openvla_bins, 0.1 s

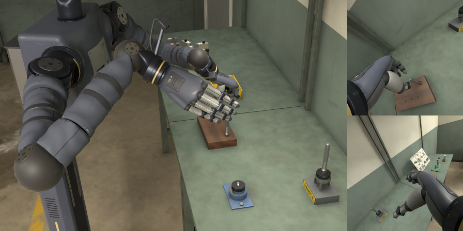R 104 -44 1042, 75 29 59, 46 42 -79, 96, tips 15 -12 123, 21 106 124, 4 106 125, -13 107 122, -28 104 102. L 197 -40 1662, 5 86 51, -96 18 -20, 14, tips 15 -26 125, 15 -67 126, 7 -43 75, -10 -40 66, -22 -39 60. Base. Camera 1023, -5 -85 -53

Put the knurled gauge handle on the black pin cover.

128 128 128 128 128 128 255 128 128 128 128 128 128 128 128 128 128 128 128 128 128 128 128 129 129 128 128 128 36 128 128 128 128 128 128 128 128 128 128 128 128 128 128 128 128 128 128
